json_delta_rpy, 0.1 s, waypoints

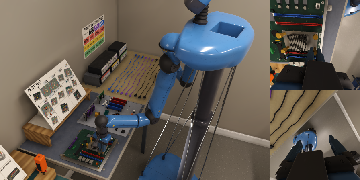R 360 -411 95, 0 0 -100, -29 -96 0, 94. L 293 533 66, 0 0 -100, -99 -11 0, 13. Base. Camera -344 1247 1178, 42 -70 -58, -83 -55 5

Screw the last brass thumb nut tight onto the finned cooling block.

{"right": {"position": {"x": -0.1, "y": 0.0, "z": 0.1}}, "left": {"position": {"x": -0.7, "y": 0.0, "z": -0.9}, "rotation": {"roll": 0.0, "pitch": 0.0, "yaw": -16.0}, "grip": 0.00}, "base": {"forward": 0.3, "left": -0.3, "turn_left": 0.0}}
